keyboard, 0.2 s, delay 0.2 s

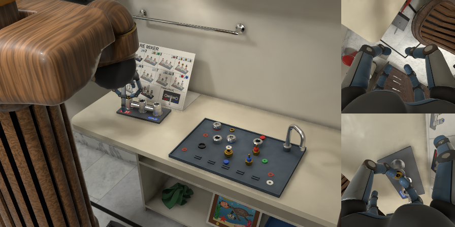R -283 992 1716, 0 100 0, 99 0 -12, 16, tips 0 -18 162, 121 0 174, 0 18 162, -121 0 175. L -534 791 1472, 0 100 0, 77 0 -63, 60, tips 0 40 179, 39 0 179, 0 -40 179, -40 0 179. Base. Camera 1067, -3 54 84, 100 6 0

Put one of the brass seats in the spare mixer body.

R> z2 thumb 0 -1 0 middle 0 3 1 L> x1
